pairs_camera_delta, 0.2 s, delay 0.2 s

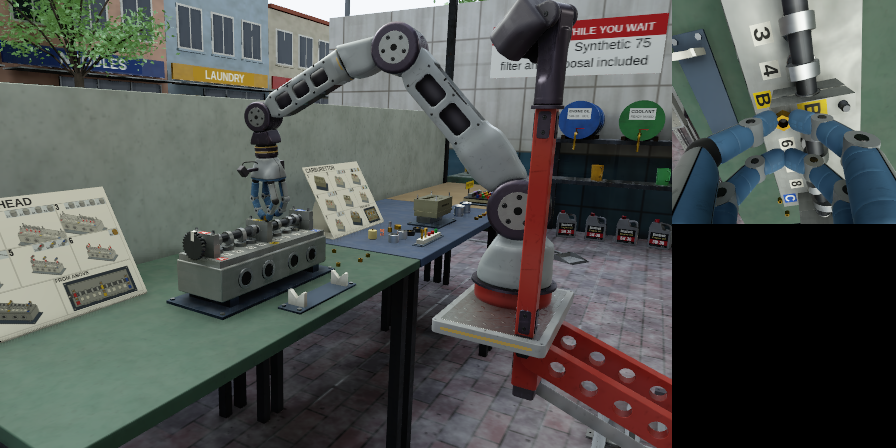R -172 -28 1322, 4 97 25, -74 -14 66, 7, tips 18 -12 146, 18 11 146, -18 6 144, -18 -6 144. Base. Camera 441, 2 -98 -20

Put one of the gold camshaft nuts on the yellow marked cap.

position x=+5 y=+4 z=-13 rotation rx=-0.8 ry=+53.4 rz=+11.0 grip=-7 thumb thumb_x=+0 thumb_y=+14 thumb_z=-6 index index_x=+0 index_y=-19 index_z=-9 middle middle_x=+0 middle_y=-11 middle_z=-5 ring ring_x=+0 ring_y=+11 ring_z=-5 | base forward=+0 left=+0 turn_left=+0.0
